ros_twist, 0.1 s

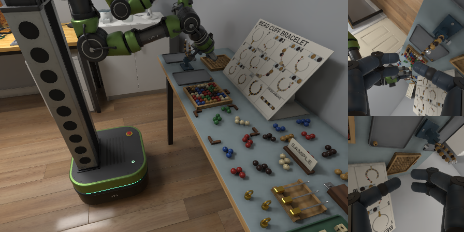R 561 -164 946, 36 66 -65, -58 71 40, 15, tips 0 -16 129, 12 15 131, -12 15 130. L 515 69 1019, -37 -65 -67, 77 19 -61, 20, tips 0 19 129, 12 -19 131, -12 -18 130. Base. Camera 190 -990 1308, 20 75 -63, 97 -26 0

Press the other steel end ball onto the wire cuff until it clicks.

right_twist: {linear: {x: 0.000, y: 0.000, z: 0.000}, angular: {x: 0.00, y: 0.00, z: 0.00}}
right_gripper: {position: 0.014}
right_thumb: {thumb_x: 0.000, thumb_y: 0.000, thumb_z: 0.000}
right_index: {index_x: 0.000, index_y: 0.000, index_z: 0.000}
right_middle: {middle_x: 0.000, middle_y: 0.000, middle_z: 0.000}
left_twist: {linear: {x: -0.015, y: 0.025, z: 0.010}, angular: {x: 0.00, y: 0.00, z: 0.00}}
left_gripper: {position: 0.020}
left_thumb: {thumb_x: 0.000, thumb_y: 0.000, thumb_z: 0.000}
left_index: {index_x: 0.000, index_y: 0.000, index_z: 0.000}
left_middle: {middle_x: 0.000, middle_y: 0.000, middle_z: 0.000}
cmd_vel: {linear: {x: 0.000, y: 0.000}, angular: {z: 0.00}}
